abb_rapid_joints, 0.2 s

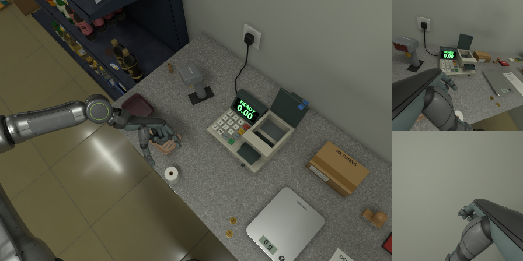R joints 87 4 105 3 -92 113, 693 37 718, 56 82 14, 83 -56 -4, 114, tips 18 -13 147, 25 124 148, 5 125 149, -15 125 145, -33 123 122. L joints -13 100 113 133 -42 18, 461 448 177, -22 -71 -67, -96 4 28, 61, tips 18 -1 148, 18 -108 149, 7 -52 89, -12 -48 79, -25 -47 71. Torso joints 752. Camera 396 116 960, 22 36 -91, 72 -68 -10
T_ROB_R: MoveAbsJ [87.2,3.8,105.2,2.7,-92.2,113.3], vmax, fine, tool0;
T_ROB_R: g_MoveTo 114.2;
T_ROB_R: Set_thumb [17.8,-12.6,147.0];
T_ROB_R: Set_index [25.1,124.1,148.4];
T_ROB_R: Set_middle [4.7,124.6,149.1];
T_ROB_R: Set_ring [-14.9,125.1,144.7];
T_ROB_R: Set_little [-33.4,123.0,122.4];
T_ROB_L: MoveAbsJ [-12.9,100.1,112.7,133.3,-42.4,17.5], vmax, fine, tool0;
T_ROB_L: g_MoveTo 61.4;
T_ROB_L: Set_thumb [18.2,-0.6,148.3];
T_ROB_L: Set_index [18.2,-107.7,149.3];
T_ROB_L: Set_middle [7.2,-51.9,89.0];
T_ROB_L: Set_ring [-11.9,-48.2,78.6];
T_ROB_L: Set_little [-25.0,-46.5,71.0];
Set_torso [751.7];

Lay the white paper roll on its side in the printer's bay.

T_ROB_L: MoveAbsJ [-13.6,99.7,113.2,135.6,-42.2,2.1], vmax, fine, tool0;
T_ROB_L: g_MoveTo 54.9;
T_ROB_L: Set_thumb [18.2,-5.6,148.3];
T_ROB_L: Set_index [18.2,-102.7,149.3];
T_ROB_L: Set_middle [7.2,-51.8,89.0];
T_ROB_L: Set_ring [-12.0,-48.3,78.6];
T_ROB_L: Set_little [-25.3,-46.4,70.9];
